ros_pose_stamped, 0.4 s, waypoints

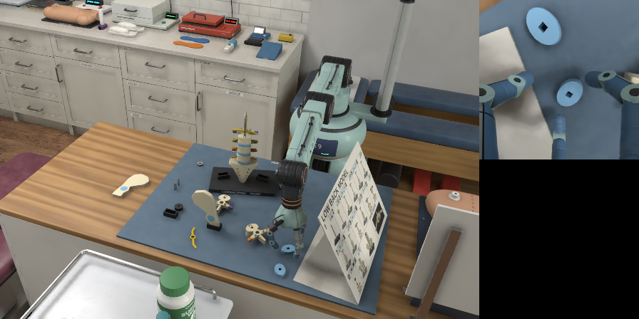R 748 49 43, 13 11 -99, -76 -62 -17, 70, tips 0 -43 147, 37 21 146, -37 21 146. Base. Camera 1747 229 1054, -77 -28 -57, -36 93 3
pose: {position: {x: 0.7483, y: 0.0493, z: 0.0428}, orientation: {x: -0.900, y: 0.428, z: -0.038, w: 0.078}}
gripper: {position: 0.0699}
thumb: {thumb_x: 0.0000, thumb_y: -0.0430, thumb_z: 0.1467}
index: {index_x: 0.0372, index_y: 0.0212, index_z: 0.1464}
middle: {middle_x: -0.0372, middle_y: 0.0214, middle_z: 0.1464}
base: {forward: 0.0000, left: 0.0000, turn_left: 0.000}

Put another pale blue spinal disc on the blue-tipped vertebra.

pose: {position: {x: 0.7502, y: 0.0500, z: 0.0288}, orientation: {x: -0.900, y: 0.426, z: -0.038, w: 0.081}}
gripper: {position: 0.0703}
index: {index_x: 0.0377, index_y: 0.0214, index_z: 0.1469}
middle: {middle_x: -0.0375, middle_y: 0.0212, middle_z: 0.1469}
base: {forward: 0.0000, left: 0.0007, turn_left: 0.000}
